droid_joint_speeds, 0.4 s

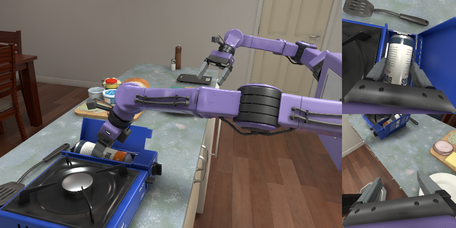R joints 133 88 57 113 100 72 -59, 496 -300 209, 38 59 -72, 86 -52 3, 94. L joints 96 8 60 37 90 60 10, 772 145 76, 48 -3 -88, -6 -100 0, 68. Torso joints 782. Camera 432 824 522, 17 -90 -39, -98 -21 5

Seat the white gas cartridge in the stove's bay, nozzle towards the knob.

[0.01, 0.02, 0.00, 0.01, -0.01, 0.01, 0.00, 0.00, 0.18, 0.11, -0.03, 0.27, -0.08, -0.05, 0.20, 0.28, 0.000]
